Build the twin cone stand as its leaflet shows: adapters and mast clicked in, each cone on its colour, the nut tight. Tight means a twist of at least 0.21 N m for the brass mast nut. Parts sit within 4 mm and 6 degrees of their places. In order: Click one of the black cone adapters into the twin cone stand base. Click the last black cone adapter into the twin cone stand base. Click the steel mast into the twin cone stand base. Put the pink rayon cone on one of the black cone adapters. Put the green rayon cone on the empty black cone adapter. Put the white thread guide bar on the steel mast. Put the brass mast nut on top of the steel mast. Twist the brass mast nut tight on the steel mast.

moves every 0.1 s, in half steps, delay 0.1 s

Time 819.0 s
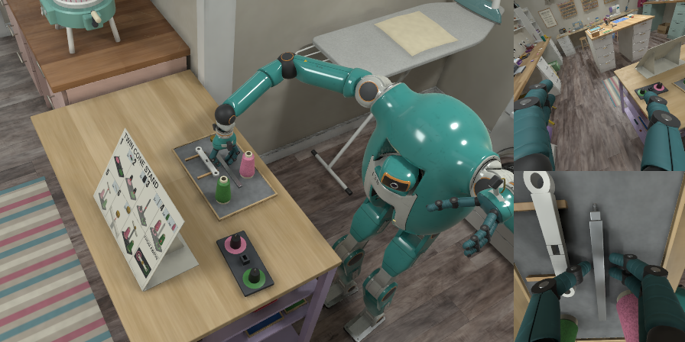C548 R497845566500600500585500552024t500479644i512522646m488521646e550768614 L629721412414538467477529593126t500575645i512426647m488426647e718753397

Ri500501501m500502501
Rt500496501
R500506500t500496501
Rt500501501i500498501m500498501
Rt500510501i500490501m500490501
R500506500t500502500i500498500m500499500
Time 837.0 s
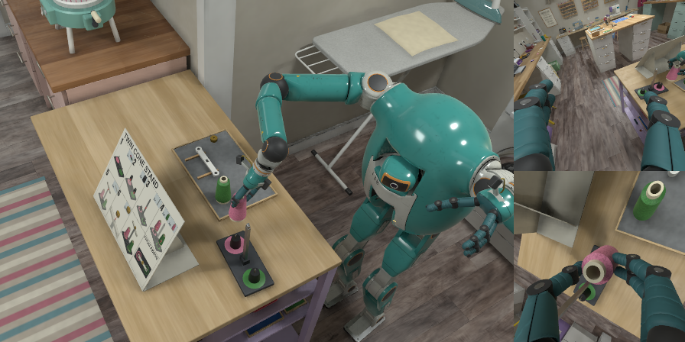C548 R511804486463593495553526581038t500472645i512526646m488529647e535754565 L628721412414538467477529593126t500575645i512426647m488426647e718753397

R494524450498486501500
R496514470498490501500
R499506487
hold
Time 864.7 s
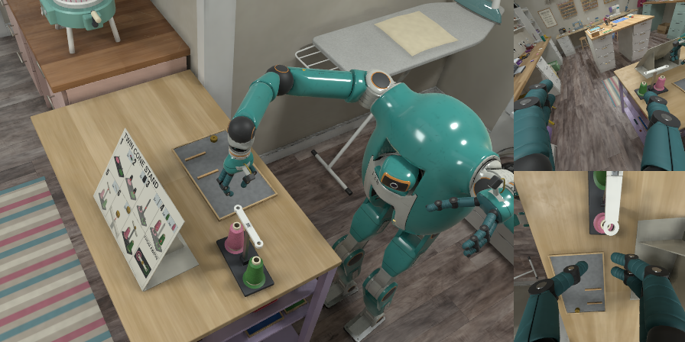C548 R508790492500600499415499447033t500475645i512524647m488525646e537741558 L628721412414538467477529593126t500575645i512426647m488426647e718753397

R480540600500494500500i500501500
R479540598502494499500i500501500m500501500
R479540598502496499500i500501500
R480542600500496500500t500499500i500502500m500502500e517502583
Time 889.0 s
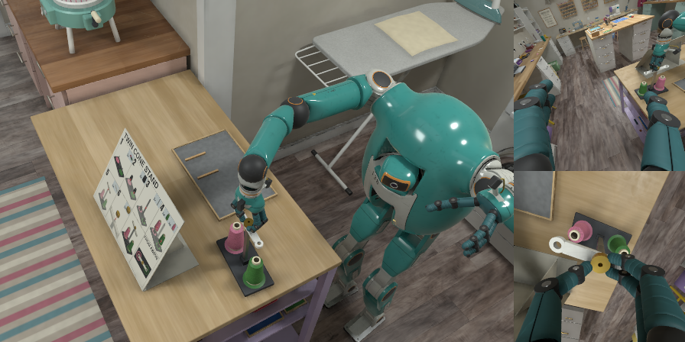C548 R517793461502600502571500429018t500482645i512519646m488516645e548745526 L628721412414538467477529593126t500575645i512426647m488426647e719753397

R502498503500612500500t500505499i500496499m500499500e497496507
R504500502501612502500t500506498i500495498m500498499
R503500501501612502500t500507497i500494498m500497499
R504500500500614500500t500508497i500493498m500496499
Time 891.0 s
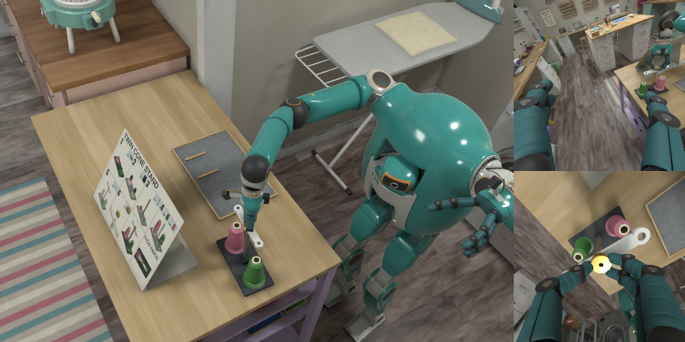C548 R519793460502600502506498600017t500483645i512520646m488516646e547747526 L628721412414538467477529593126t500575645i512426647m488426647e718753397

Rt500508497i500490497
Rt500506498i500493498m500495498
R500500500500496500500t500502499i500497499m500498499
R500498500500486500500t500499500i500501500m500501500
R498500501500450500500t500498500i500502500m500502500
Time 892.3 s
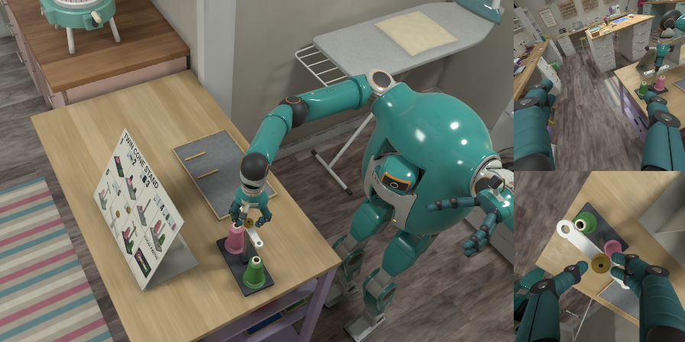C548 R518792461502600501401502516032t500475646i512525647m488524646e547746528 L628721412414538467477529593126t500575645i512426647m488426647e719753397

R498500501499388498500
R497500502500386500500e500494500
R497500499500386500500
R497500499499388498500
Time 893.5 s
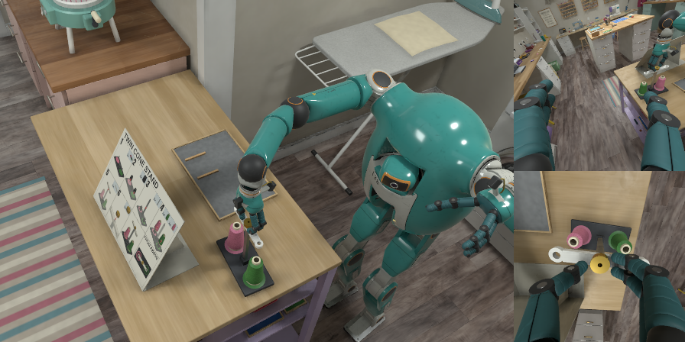C548 R517793461502600502569500428033t500474646i512525647m488524646e548745526 L628721412414538467477529593126t500575645i512426647m488426647e719753397

R501500497500388500500
R502500496499388498500e502494499
R503500498499388498500
R502498499499386498500
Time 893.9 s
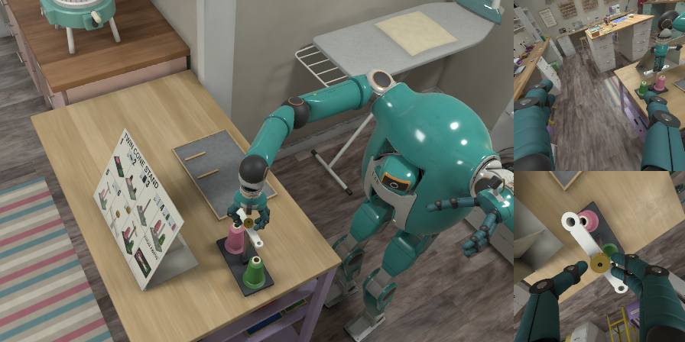C548 R518793460502600502600498503033t500474646i512525647m488524646e548745526 L628721412414538467477529593126t500575645i512426647m488426647e719753397

R503500501499388498500t500503500i500497500m500498501
R503500501499392498500t500504499i500497499m500498500
R503500501499402498500t500503500i500497500m500498500
R502500499500444500500t500505500i500495500m500495500
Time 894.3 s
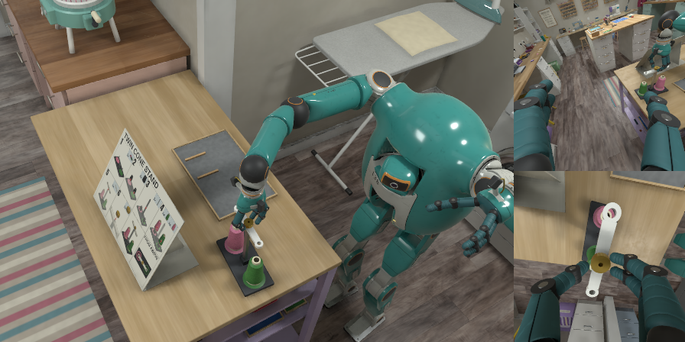C548 R518793460502600502567498574028t500477645i512523646m488523647e548745526 L628721412414538467477529593126t500575645i512426647m488426647e719753397

R500500500500494500500e501494502
R497500499500546500500t500504500i500500499m500495500e501492502
R497500499499584503500t500502499i500498499m500499499
R497502499501602502500t500504498i500495498m500498499
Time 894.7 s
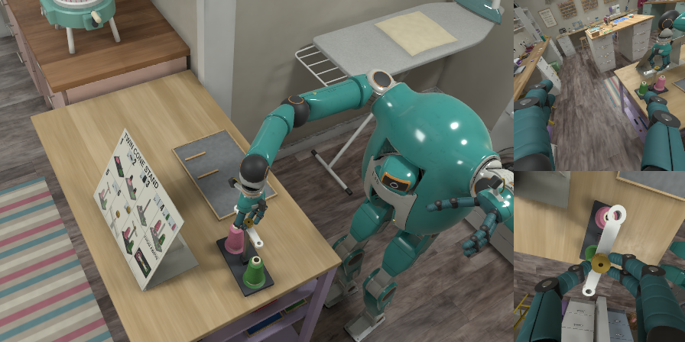C548 R518793460501600502572498569021t500481646i512521646m488518647e548744526 L628721412414538467477529593126t500575645i512426647m488426647e719753397

R497498499501610502500t500507497i500492498m500496498
R497500502501612502500t500508497
R498500504501612502500i500492498m500496499
R499498503500612500500t500508497e501496502
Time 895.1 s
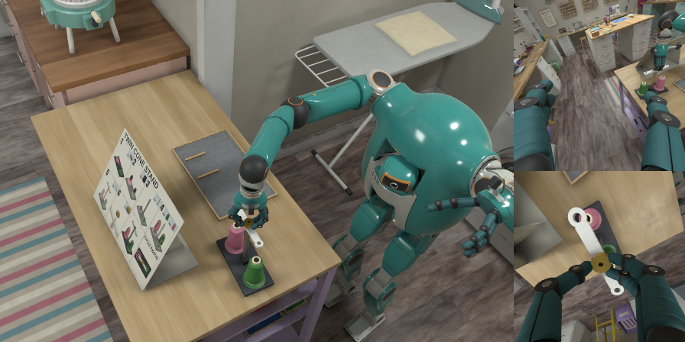C548 R517793460501600502600499496018t500482645i512520646m488516645e548745526 L628721412414538467477529593126t500575645i512426647m488426647e718753397

R499498503500612500500t500509497i500491498m500496499
R499498503501612502500
R502500503501612502500
R504500502501614502500
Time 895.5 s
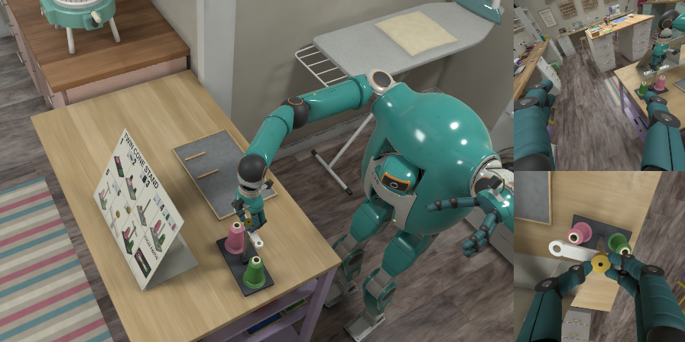C548 R517793461502600502564500423017t500482645i512519646m488515645e548745526 L628721412414538467477529593126t500575645i512426647m488426647e719753397

R504500502501614502500e498498504
R504498502501612502500
R504498500500612500500
R504500500500612500500
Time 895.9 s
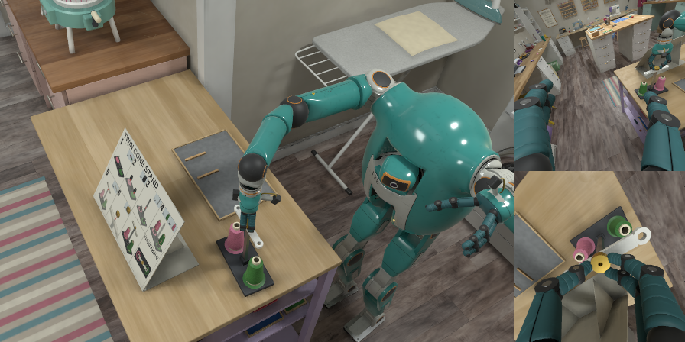C548 R517793462502600502476502403017t500482645i512519646m488514645e547746527 L628721412414538467477529593126t500575645i512426647m488426647e719753397

R506500499501612502500
R506498499501612502500e498498504
R505498497501612502500
R504498495501612502500
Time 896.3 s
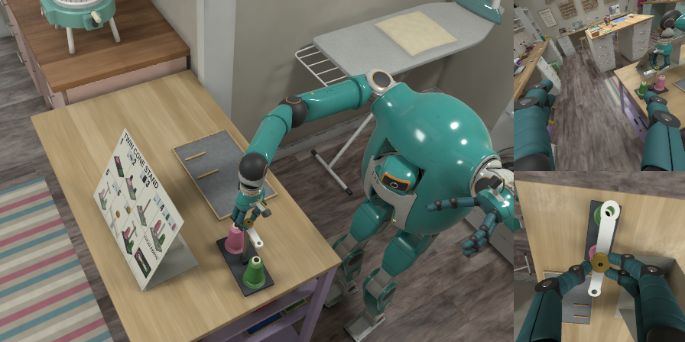C548 R518793462502600502417503444017t500482645i512519646m488514645e547746528 L628721412414538467477529593126t500575645i512426647m488426647e719753397

R504500495499612503500
R504500495499612503500t500511496e501498502
R503498493500612500500
R502498492500612500500
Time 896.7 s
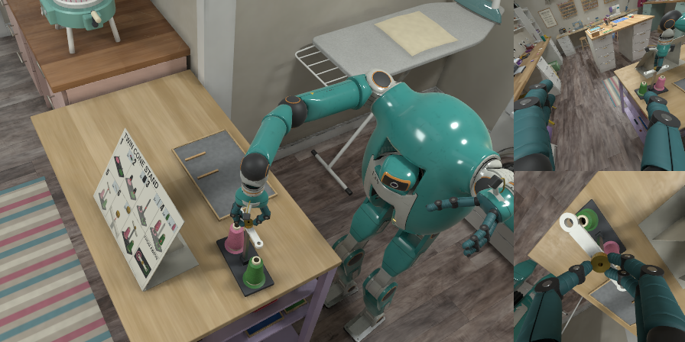C548 R519793462502600501403501523017t500482645i512519647m488515645e546747528 L628721412414538467477529593126t500575645i512426647m488426647e719753397

R500500493501612502500
R499498494499612503500
R499498494499612503500e499496498
R497500495501608502500
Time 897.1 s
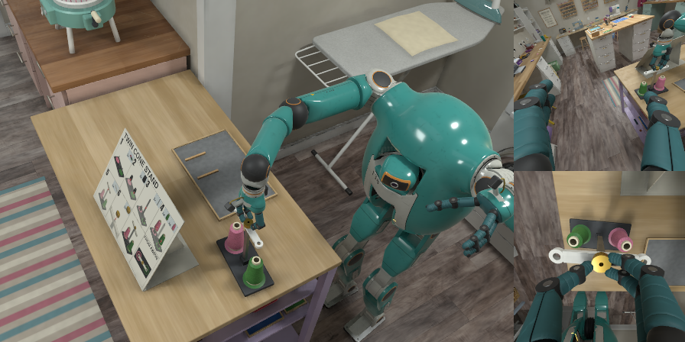C548 R519793461502600501461500592017t500483645i512520647m488515645e547747527 L628721412414538467477529593126t500575645i512426647m488426647e719753397

R496498498501598502500
R496498498500560500500t500509497i500490497
R497498499500522500500
hold
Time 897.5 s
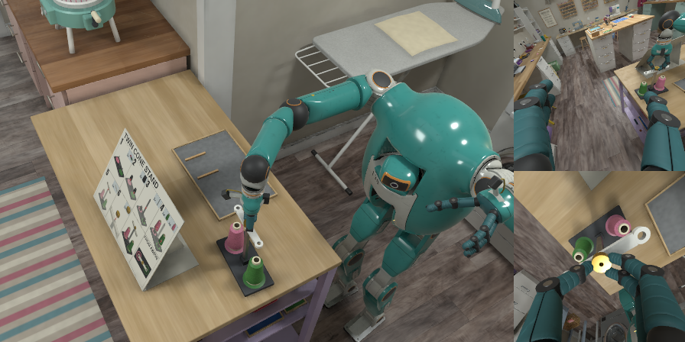C548 R519793460502600501506498600017t500483645i512520647m488515645e547747526 L628721412414538467477529593126t500575645i512426647m488426647e719753397

hold
R498498501498496501500t500507497i500492497m500497499
R498498501498488501500t500502499i500497499m500499500
R498500501500454500500t500499500i500501500m500501500
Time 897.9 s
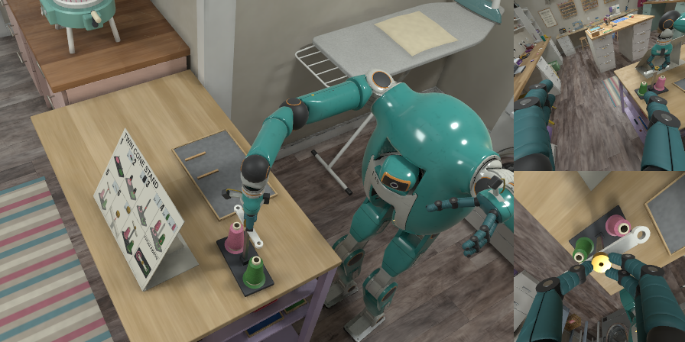C548 R519793460501600501505499600017t500483645i512520647m488515645e547747527 L628721412414538467477529593126t500575645i512426647m488426647e719753397

R499500503500416500500t500498500i500502500m500502500
R499500503499394498500t500497500i500503500m500504500
R498500504499388498500t500496500i500504500m500505500e498494504
R499500503499386498500t500494500m500506500
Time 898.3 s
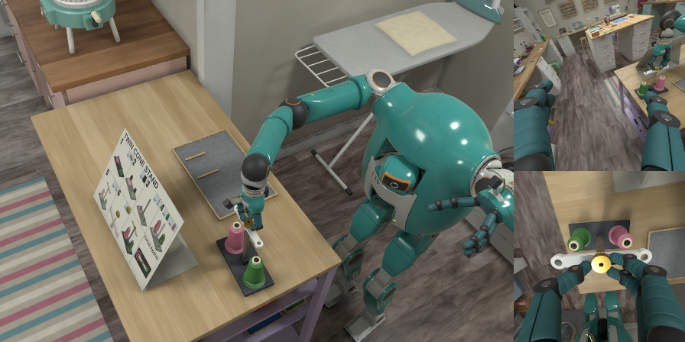C548 R519793461502600501438500578025t500479645i512524647m488519646e547747528 L628721412414538467477529593126t500575645i512426647m488426647e719753397

R499498503499388498500i500501500m500505501
R499502503499388498500
R498502501500388500500
R497500502500388500500e498492501
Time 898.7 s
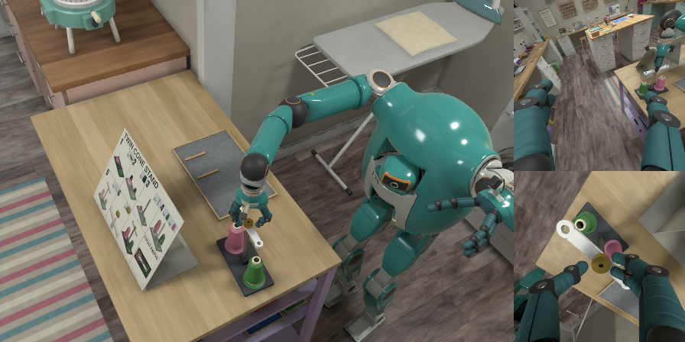C548 R518793461502600501401502517032t500475645i512525647m488524646e547747528 L628721412414538467477529593126t500575645i512426647m488426647e719753397

R498498501499386498500
R496498500499388498500
R497500499499388498500
R497500499499388498500
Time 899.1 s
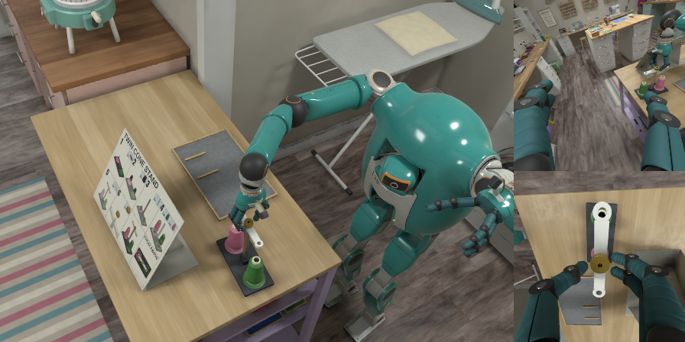C548 R518793462502600501421502438032t500475645i512525647m488524646e547746528 L628721412414538467477529593126t500575645i512426647m488426647e719753397

R497500499499388498500
R499500498499388498500
R498500497500386500500e504492495
R498500497500386500500
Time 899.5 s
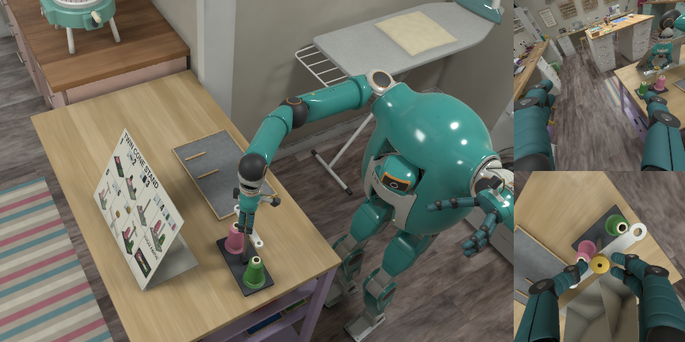C548 R517793461502600501493502400032t500475645i512525647m488524646e547746527 L628721412414538467477529593126t500575645i512426647m488426647e719753397

R499500498499388498500
R501500497499388498500
R499500498499388498500
R501500497499388498500
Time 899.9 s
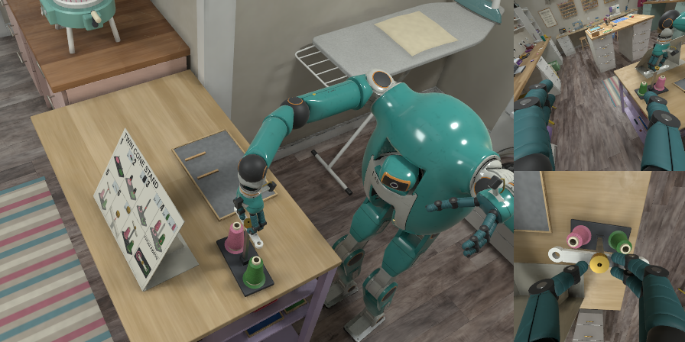C548 R517793461502600502569500428032t500475645i512525647m488524646e548746526 L628721412414538467477529593126t500575645i512426647m488426647e719753397

R501500497500388500500e502494499
R501500497500388500500
R502498499499388498500
R504500500499388498500
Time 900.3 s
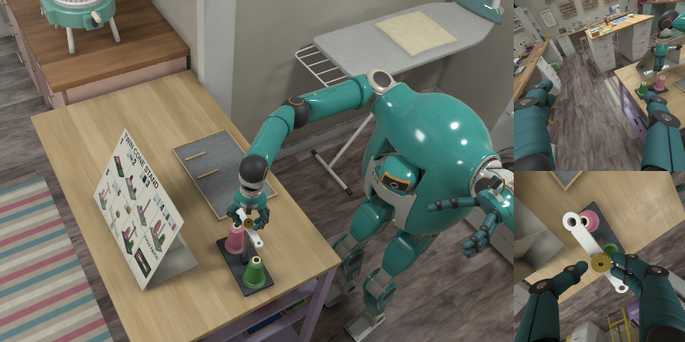C548 R517793460501600502600499502032t500475645i512525647m488524646e548745526 L628721412414538467477529593126t500575645i512426647m488426647e719753397

R504500500499388498500i500499499
R502500499499390498500t500503499i500496499m500498499e498494504
R502500499499402498500t500503500i500496500m500497500
R501498502500444500500t500504500i500496500m500496500
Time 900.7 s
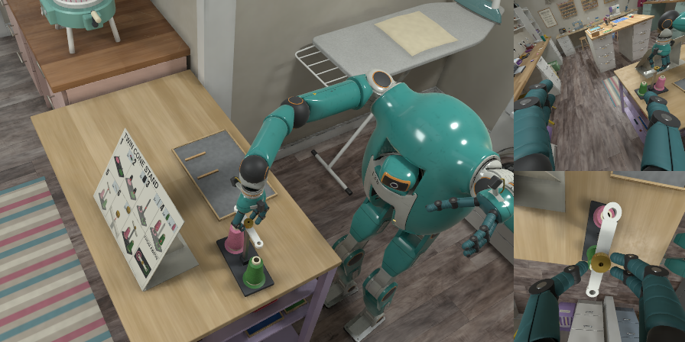C548 R518793460502600502567498574030t500476645i512523646m488523646e548745526 L628721412414538467477529593126t500575645i512426647m488426647e719753397

R500498500500494500500t500503501i500496501m500496501
R498500501500546500500t500504500i500495500m500496500
R499502498501584502500t500501500i500499500m500499500
R497502499501602502500t500503499i500497499m500498499
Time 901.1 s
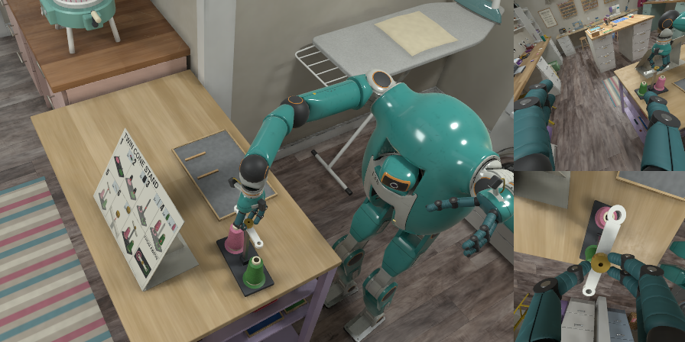C548 R518793460502600502572498569022t500480645i512519647m488519647e548745526 L628721412414538467477529593126t500575645i512426647m488426647e718753397

R499500498501608502500t500507497i500494497m500496498
R497500499501612502500t500509497i500492497m500494498e502496499
R498500501501614502500
R498498501499612503500i500492498
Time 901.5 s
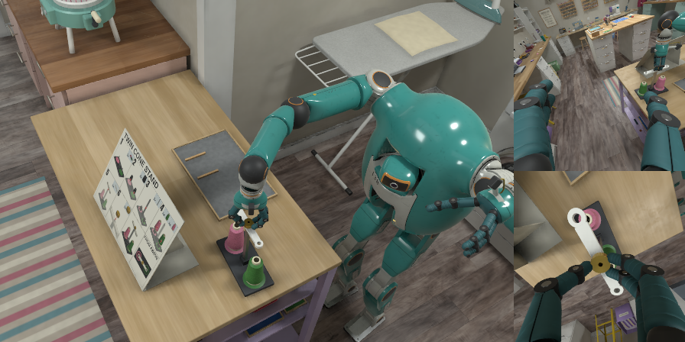C548 R517793460502600502600499495018t500482644i512519646m488516645e548745526 L628721412414538467477529593126t500575645i512426647m488426647e718753397

R499498503501612502500t500509497i500491498m500496499
R499498503500612500500t500506499i500494499m500498500
R499500503500612500500t500506498e501498502
R501500502501614502500
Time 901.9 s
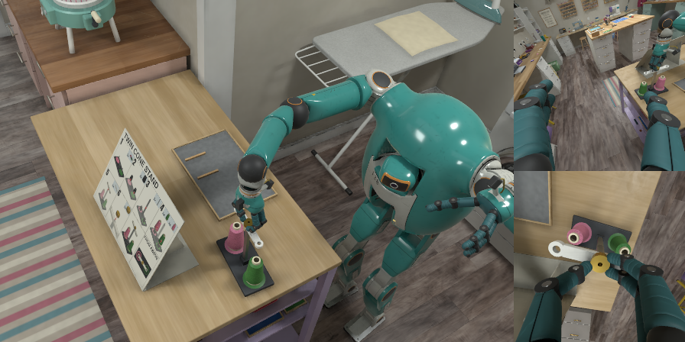C548 R517793461502600502564500423018t500481645i512518647m488516646e548746526 L628721412414538467477529593126t500575645i512426647m488426647e718753397

R502500503501614502500
R504500502501612502500
R503500501501612502500t500508497i500493498m500497499
R503500501501612502500t500509496i500492497m500496498e498498504
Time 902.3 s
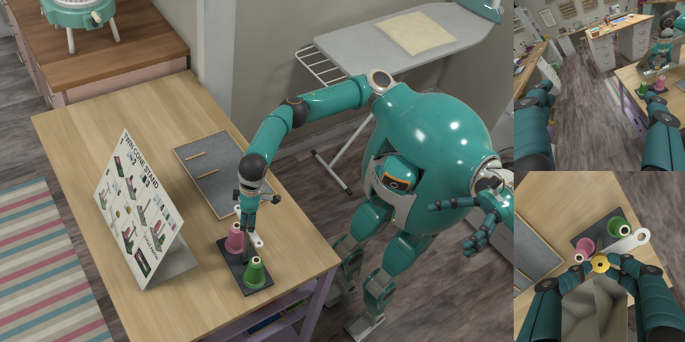C548 R517793461502600502486502401018t500481645i512518647m488516646e547746527 L628721412414538467477529593126t500575645i512426647m488426647e719753397

R504500500500612500500t500510496
R504500500500612500500
R503498498501614502500
R505498497501614502500
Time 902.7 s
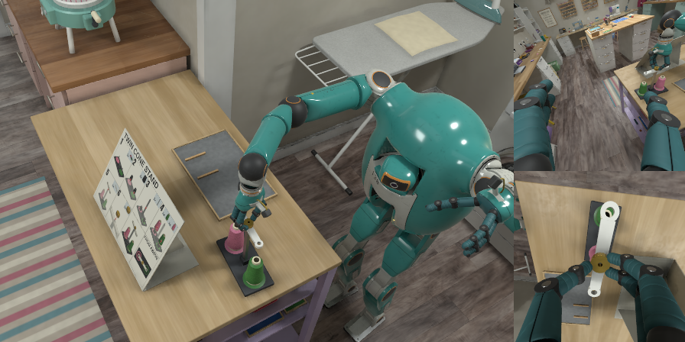C548 R518793462502600501417503444018t500482645i512518647m488515645e547746528 L628721412414538467477529593126t500575645i512426647m488426647e719753397

R505498497501612502500e499496503
R502498496501612502500
R501498495501612502500
R501498495499612503500
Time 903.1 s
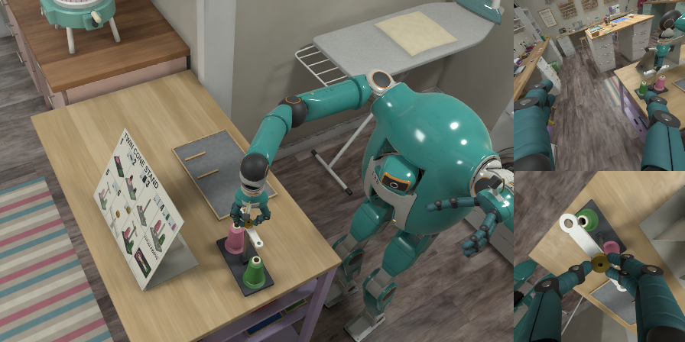C548 R518793462502600502403501524018t500482645i512519647m488516645e546746528 L628721412414538467477529593126t500575645i512426647m488426647e719753397

R501498495499612503500
R500498496500612500500e502496496
R499498494500612500500
R499498494501608502500
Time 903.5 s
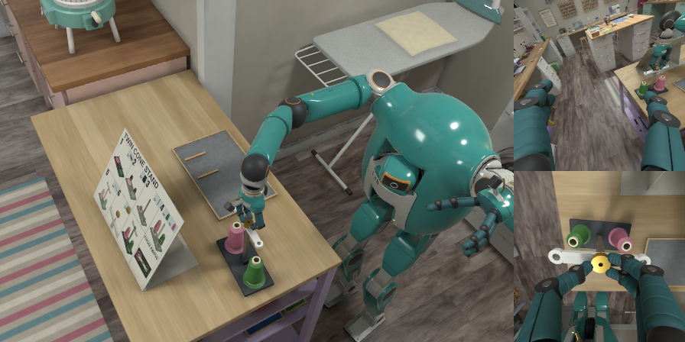C548 R519793461502600501452500588018t500482645i512519647m488516645e547747528 L628721412414538467477529593126t500575645i512426647m488426647e719753397

R498498497501598502500
R499498498501560502500
R499498498500522500500
Rt500504499i500493498m500497500
